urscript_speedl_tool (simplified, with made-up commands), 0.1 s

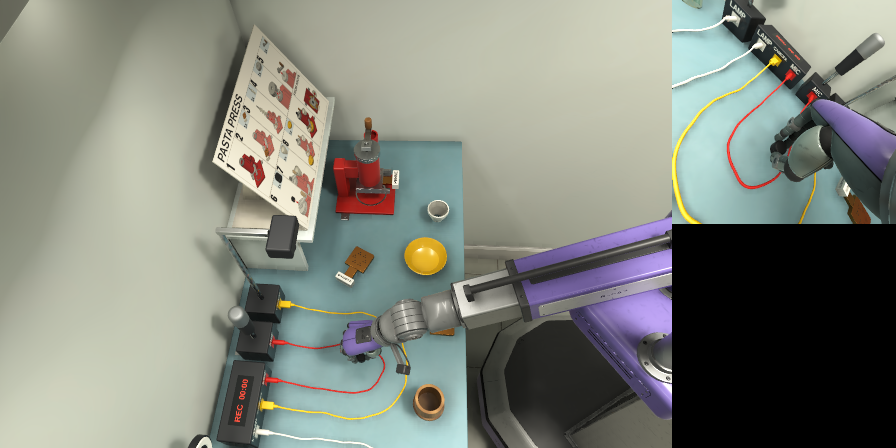R -77 1152 331, 0 100 0, -100 0 2, 14, tips 16 32 121, 23 62 123, 6 61 123, -8 29 70, -16 30 60. Base. Camera 1992, -10 85 52, 99 12 0

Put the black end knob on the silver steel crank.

speedl(in_tool([-0.211, -0.011, -0.086, 0.00, 0.01, 0.08]), a=5)
rq_move(255)
set_thumb([0.000, 0.029, -0.018])
set_index([0.000, -0.011, 0.000])
set_middle([0.000, 0.000, 0.000])
set_ring([0.001, -0.003, -0.012])
set_little([0.000, 0.000, 0.000])
set_base([0.000, 0.000, 0.00])
